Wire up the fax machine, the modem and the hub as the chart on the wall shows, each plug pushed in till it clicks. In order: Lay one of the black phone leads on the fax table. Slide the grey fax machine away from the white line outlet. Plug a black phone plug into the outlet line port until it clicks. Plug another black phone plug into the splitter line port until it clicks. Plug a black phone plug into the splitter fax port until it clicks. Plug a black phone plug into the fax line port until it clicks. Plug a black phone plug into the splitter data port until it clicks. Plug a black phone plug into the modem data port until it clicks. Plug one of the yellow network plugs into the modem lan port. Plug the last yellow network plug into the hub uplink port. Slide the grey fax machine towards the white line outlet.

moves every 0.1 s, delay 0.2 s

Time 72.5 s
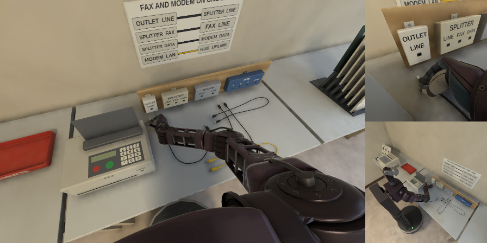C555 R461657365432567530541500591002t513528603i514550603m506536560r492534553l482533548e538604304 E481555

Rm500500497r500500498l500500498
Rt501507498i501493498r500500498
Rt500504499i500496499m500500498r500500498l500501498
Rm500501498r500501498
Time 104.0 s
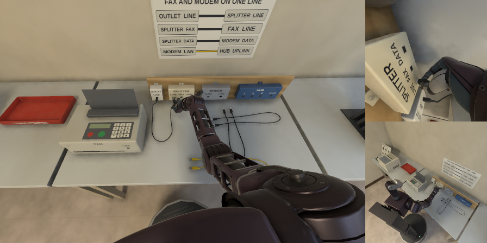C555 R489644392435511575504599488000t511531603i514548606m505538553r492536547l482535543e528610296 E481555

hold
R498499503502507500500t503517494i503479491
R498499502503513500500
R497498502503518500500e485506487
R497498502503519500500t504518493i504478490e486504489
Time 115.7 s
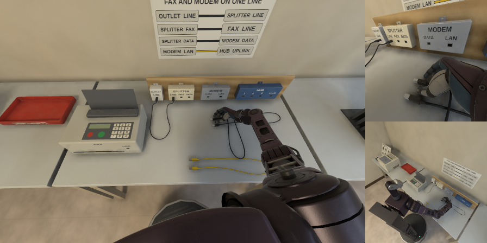C555 R546657369429570490486500599015t513520604i513559605m505537563r492534556l482533550e573603289 E481555

Rt500505500i500496500
hold
hold
Rt500504500i500496500
Rt500504500i500496500
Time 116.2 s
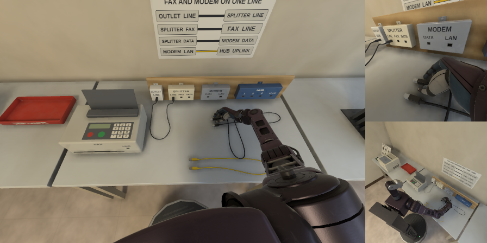C555 R546657369429570490486500599009t513524604i513556605m505537563r492534556l482533550e573603289 E481555

Rt500504500i500496500
Rt499504500i500496500
Rt499504500i500496500
Rt499504500i500496500
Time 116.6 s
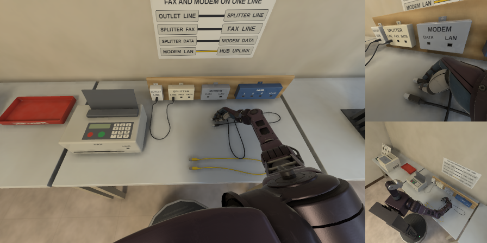C555 R546657369429570490486500599004t513528604i513552605m505537563r492534556l482533550e573603289 E481555

Rt500504499
R499500499t501511497i502490497m500500498r500500498l500500499
Rt501517494i503484494m500500497l501500498
Rt501512496i502488496r500500497
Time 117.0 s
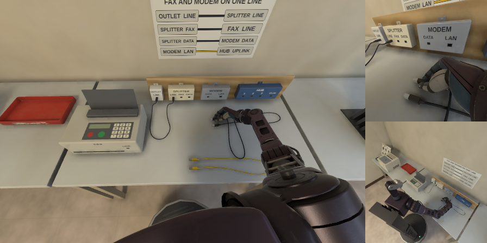C555 R546657369429570490486500599000t513530605i513550606m505537563r492534555l482533550e573603289 E481555

Rt500509497i501490497m500500497l501500498
Rr500500498l500500498
Rm500500497r500500498l500500498
Rt500510497r500500498l500500498
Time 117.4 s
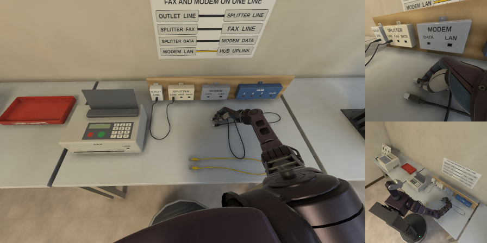C555 R546657369429570490486500599000t513531605i513549606m505537559r492534552l483533547e573603289 E481555

hold
Rm500500498r500500498l500501498
hold
R499499499
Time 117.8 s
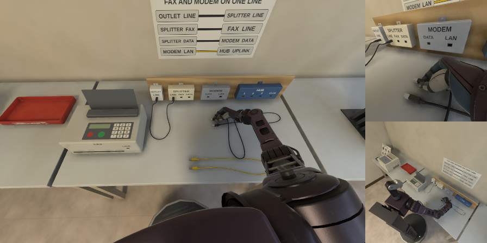C555 R546657369429570490486500599000t513531605i513549606m505537557r492534550l482533545e573603289 E481555

R499494497499502501500m500500498r499501499l500501499
R498488494497503502500
R496480484495506504500
R493477473493507506500t501511496i502489496r500501499
R489476461491510508500t501513495i502487495e534495455
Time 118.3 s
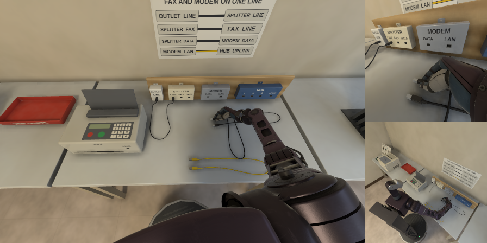C555 R546655368428569490488501599000t512531605i513549606m505537554r491535548l482534544e575604287 E481555

R485478455489511510500t502515495i503485495m500501499r500501499e534491454
R482481454487512512500t503516494i503484494
R482485458487513512500t503518493i503482492l500501499
R483489465487513512500t503519493i502480491
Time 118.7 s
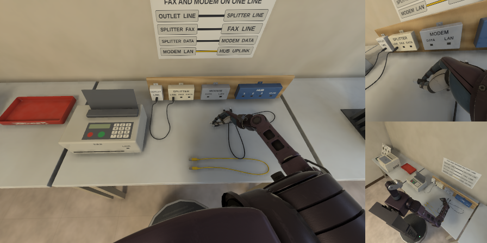C555 R541646354420560493501514599000t512532605i515549606m505538553r491536548l482534543e586602272 E481555

R483491470487513511500
R484493475486513512500t504514495i502486495
R484494479487513512500t504510497i502491497
R485496484487513511500
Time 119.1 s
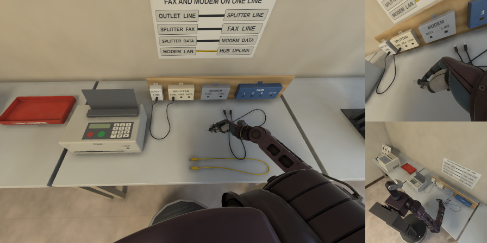C555 R535641341412547498514531594000t511532605i513548606m505538553r491536547l482535542e593598260 E481555

R484497486487513511500t502510497i501489497l500500501
R484497490486513511500
R484498492486513512500
R485498496487512511500
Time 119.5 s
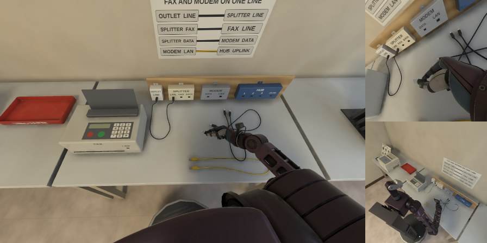C555 R530639336407536506523547585000t512532605i514549606m505538553r491536547l482535543e592600253 E481555

R485499498487513511500
R484500501487513510500
R484500503487513510500
R484500506487513511500
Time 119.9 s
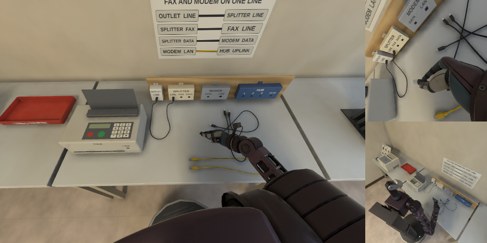C555 R525638334404523516528564571000t511531605i513549606m505538553r491536547l481535543e586606248 E481555

R484501508487513511500
R484502512487513511500
R483502515487513510500
R483502519487513510500
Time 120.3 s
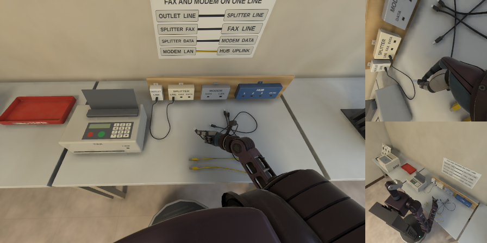C555 R518638337406512531528581552000t511531605i513549606m505538553r491536547l481535543e576613246 E481555

R482502522487513510500
R482503528486513511500
R482503532486513511500
R481504539487513510500
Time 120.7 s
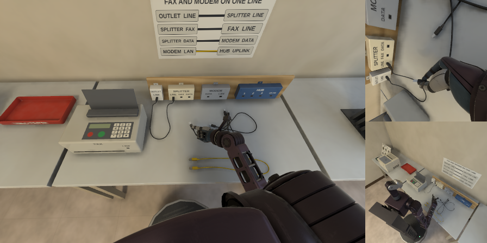C555 R512639345411506546523592533000t511531605i513549606m505538553r491536547l481535543e564618251 E481555

R480505545487513510500t502513496i502486495e468502541
R480506551488512510500t503515495i503485494e477496549
R483507553489511509500t503517494i503483493e480491551
R487507549491510507500t503518493i503482492e480489547
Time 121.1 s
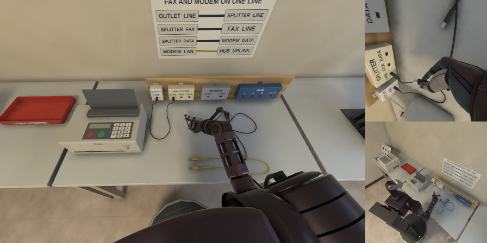C555 R506640361419503559513598513000t511532605i513549606m505538553r491536547l481535543e552621263 E481555

R489506542492508505500t503520492i503480491e484488541
R492506532494506504500t504521492i503479491l500500499e493488533
R496504524495505503500e497489525
R499503515
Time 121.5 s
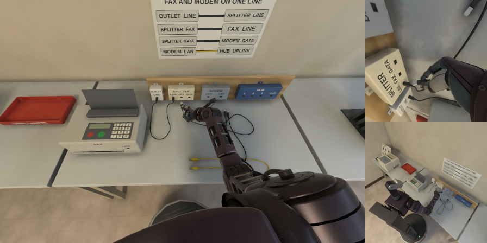C555 R501643378426503567505600501000t508533604i517547606m505538553r491536547l481535543e545618280 E481555

R499502509498502501500t507518494i503483493
Rt507512497i502488496
R499500502t507511497i502490496
R500500500500501500500l501500501
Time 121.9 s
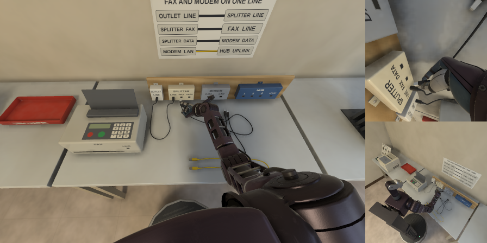C555 R500644384429504570502600496000t507532605i513548606m505538553r491536547l481535542e543614288 E481555

hold
hold
R499499499
hold
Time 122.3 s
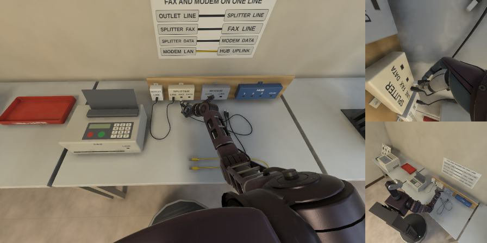C555 R501645385429504571502600496000t509532605i514549606m505538553r491536547l482535543e543614288 E481555

hold
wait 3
R499499501497500502500
R499499502495500505500
R500499503493501506500
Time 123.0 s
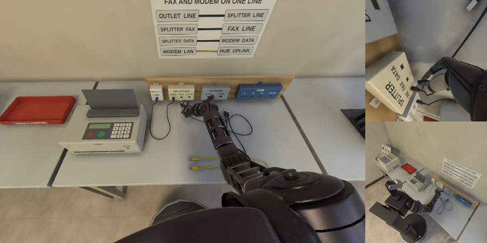C555 R501645385429504571502600496000t509532605i514549606m505538553r491536547l482535543e543614288 E481555

R500499503493501506500
R500499503493501506500
R499499503493501506500
R499499503493501506500
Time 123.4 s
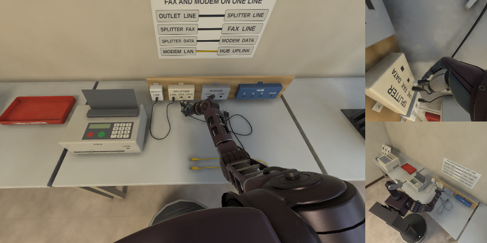C555 R501644386430505571495599488000t509532605i514549606m505538553r491536547l482535543e542613291 E481555

R500500503492501505500
R500500502492501505500
R500499503493501505500
R499499503493501506500
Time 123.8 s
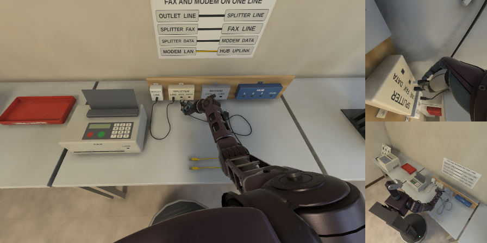C555 R501644387430506571487597479000t509532605i514549606m505538553r491536547l482535543e542611294 E481555

R499499503493501506500
R500500503
R500499504
R500499504
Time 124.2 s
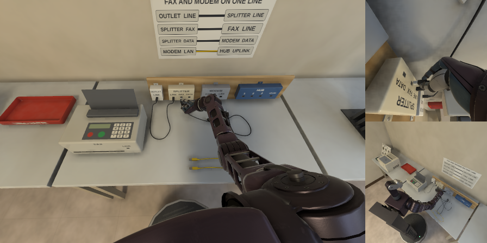C555 R501645388431507572480594471000t509532605i514549606m505538553r491536547l482535543e541609297 E481555

R499499503
R499499503t504512496i501487496
R499499504t505514495i502485495
Rt505515495i502483494
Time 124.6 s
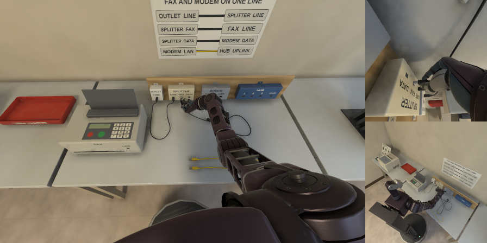C555 R501645390431508571478592469000t509532605i514549606m505538553r491536547l482535543e540607300 E481555

Rt506517494i503481493
Rt507518493i504480492
Rt507520492i504478490
Ri504478491
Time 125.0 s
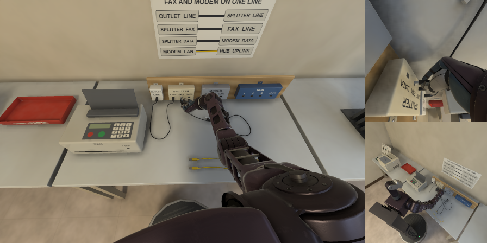C555 R501645391430508571478592469000t508533604i513549606m505538553r491536547l482535543e540607300 E481555

hold
hold
R499499498
R498499493
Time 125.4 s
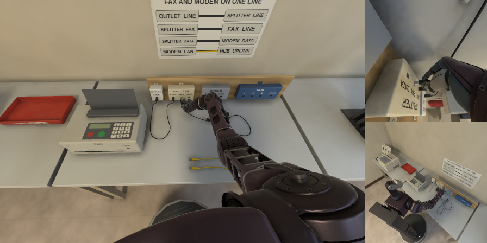C555 R501645391430508571478592468000t507534604i514549606m505538553r491536547l482535543e540607300 E481555

R498499489
R499499487t506514495i502484493l500500499
R500499490t506510498i501488496
R500499494t506510497
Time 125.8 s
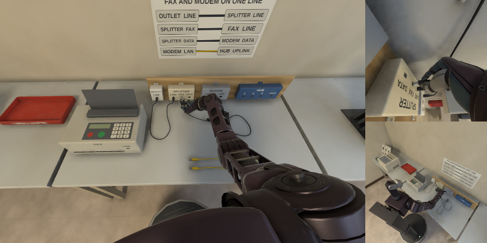C555 R501645389431508572478592469000t507534604i514549606m505538553r491536547l482535543e541609297 E481555

Ri501489496l500500501
Ri501488496
hold
hold
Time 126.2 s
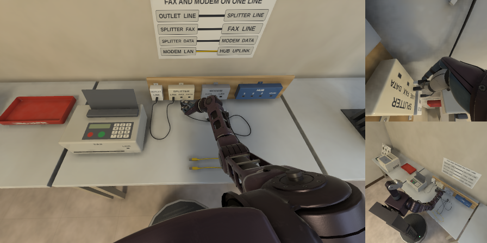C555 R501644386431508572478593469000t509532605i514549606m505538553r491536547l482535543e542610295 E481555

hold
Ri502488496m500499501l500499500
Rt504508498i501491497m500500502r500499502l501499502
Rt504503499i501495498m500499506r500498505l501497503
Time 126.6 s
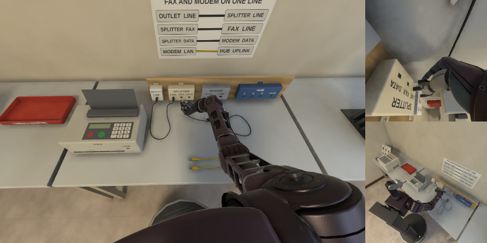C555 R501645386431508572478592469000t509532605i513549606m505538553r491536547l481535543e542610295 E481555

Rt504500500i501498499m500499507r500499504l500499503
Rm500500504r500499503
Ri500497499m500500502r500500503l500500501
Rt503502499i500496499m500500502r500500503l501500501
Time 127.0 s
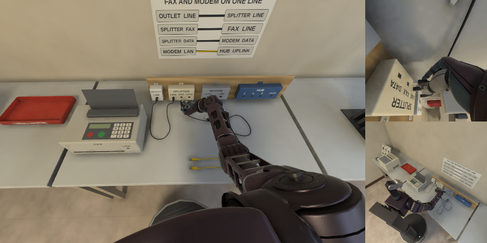C555 R501645386431508572478592469000t511530605i514550606m505537559r492534551l482533546e542610295 E481555

Ri500495499m500500503r500500504l501500501
Rt503503499m500500502r500500504l500500501
Ri500494498r500500504l500500501
Rt501505499i501493498r500500501l500500502
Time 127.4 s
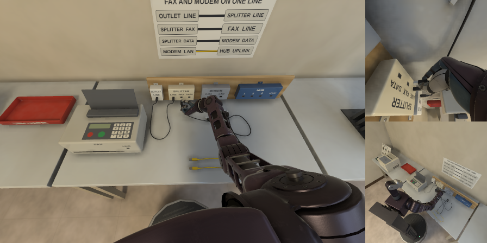C555 R501644386431508572478592469001t512530605i513550606m505537562r492534554l482533548e542610295 E481555

Rt500507498i501491497m500500498r500500498l501500500
Rm500500497l500500498
Rr500500497
Rm500500497l500500498
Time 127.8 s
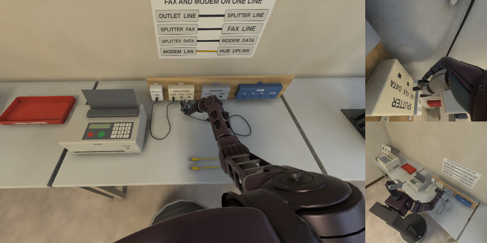C555 R501644386431508572478592469000t512530605i513548606m505537561r492533556l482533549e542610295 E481555

hold
Ri501493498m500500497r500500497l500501499
hold
R499499501501499498500
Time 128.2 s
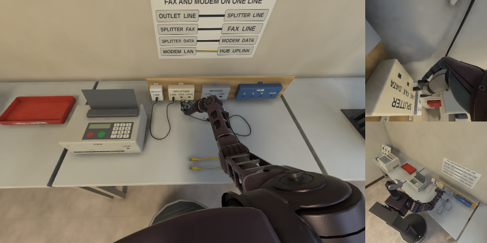C555 R501645386431508572478592469001t512529605i513548606m505537558r492533554l482533546e542610295 E481555

R499499503503499495500
R500499505504499493500r500501499
R500499505504499492500
R500499504504498492500
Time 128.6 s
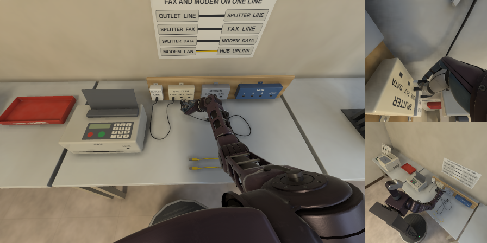C555 R501645387430509571481593470001t512529605i513548606m505537556r492533551l482534546e541610296 E481555

R499500504504498492500
R499500504
R499499505501500497500
R499499504
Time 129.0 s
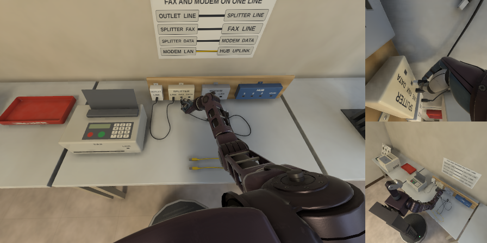C555 R501645389430512570492597475001t512529605i513548606m505537556r492534551l482534546e541609297 E481555

R499499504
hold
R499499503
Rt502509497i502491497r500501499
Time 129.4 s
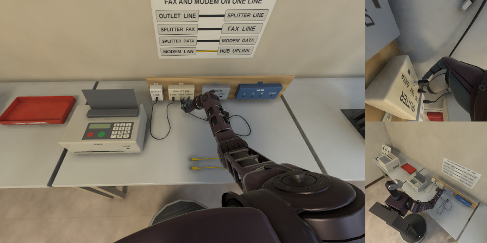C555 R501645391430513570494597475000t511530605i513548606m505537556r492534551l482534546e541608299 E481555

Rt502510497i502490497m500500499l501500499
Rt503511497i502489496m500500498r500501498l500500498
Rt503512496i502487495m500500498
Rt503513496i502486495m500500498r500501498
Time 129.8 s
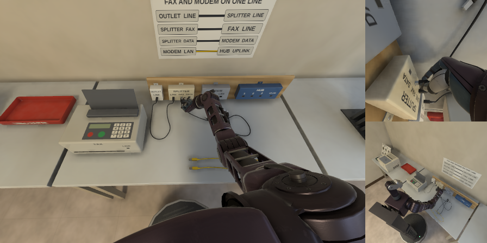C555 R501645391430513570494597475000t511530604i514548606m505537556r492535550l482534545e540607300 E481555

Rm500501498l500501499
hold
hold
R499498502499500500500t503515494i502483493
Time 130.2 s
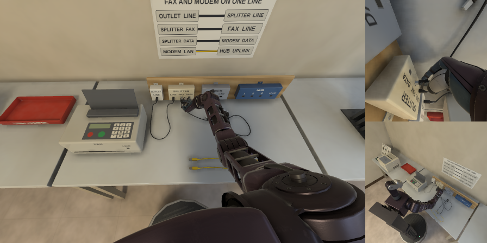C555 R501645391430513570494597475000t511531604i514548606m505538553r492536548l482535543e540607300 E481555

R499497504497500500500t503518493i502480491
R499496506496500500500t504519493i503480491
R499496506496500500500t504518493r499500499
R499497505
hold
